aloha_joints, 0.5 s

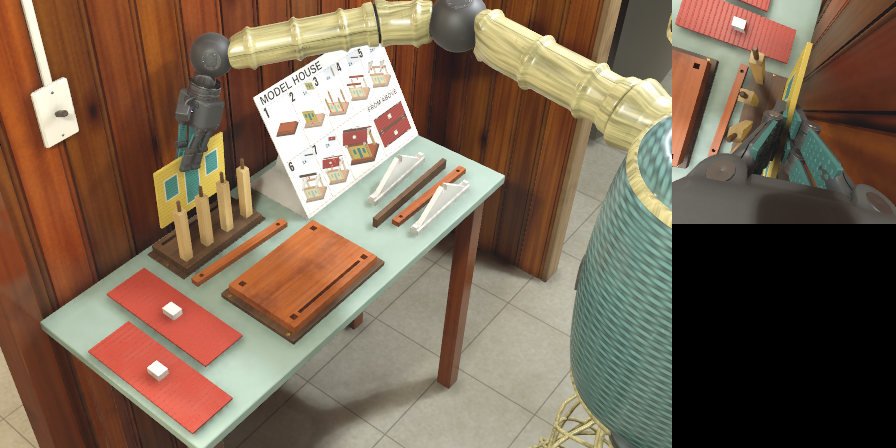R joints 96 26 74 58 116 64 -48, 1014 -128 202, 15 34 -93, 96 -28 5, 5. Torso joints 666. Camera 168 1061 1302, 30 -68 -67, -92 -40 0
[1.682, 0.455, 1.290, 1.018, 2.025, 1.122, -0.831, 0.05, 0.666]

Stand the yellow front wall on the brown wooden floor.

[1.838, 0.540, 1.292, 1.234, 1.989, 1.140, -0.691, 0.00, 0.666]
